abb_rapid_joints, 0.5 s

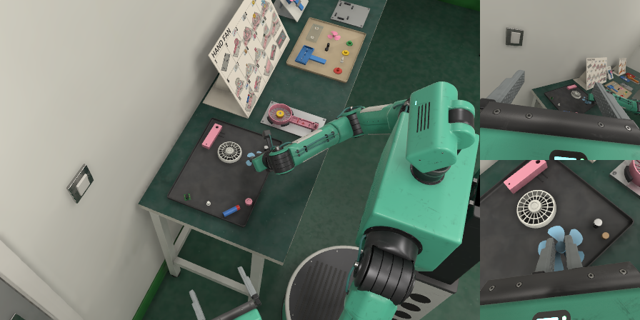R joints 27 28 -55 114 -4 -104 -95, 544 -185 75, 54 -37 -75, -57 -82 0, 17. L joints 3 36 52 130 -74 80 -15, 417 419 475, 73 -69 -7, -67 -73 13, 110. Torso joints 716. Base. Camera 251 718 1526, 20 -50 -84, -92 -38 1
T_ROB_R: MoveAbsJ [26.8,27.7,-55.2,113.6,-3.9,-104.2,-95.0], vmax, fine, tool0;
T_ROB_R: g_MoveTo 16.6;
T_ROB_L: MoveAbsJ [2.8,36.5,52.4,129.6,-73.6,80.2,-15.2], vmax, fine, tool0;
T_ROB_L: g_MoveTo 110.0;
Set_torso [716.2];
Set_base [0.0,0.0,0.0];

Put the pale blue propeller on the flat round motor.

T_ROB_R: MoveAbsJ [22.4,45.2,-47.5,120.3,6.3,-90.5,-101.4], vmax, fine, tool0;
T_ROB_R: g_MoveTo 0.1;
T_ROB_L: MoveAbsJ [2.9,36.6,52.4,129.5,-73.6,80.2,-15.1], vmax, fine, tool0;
Set_torso [715.4];
Set_base [0.0,0.1,0.0];
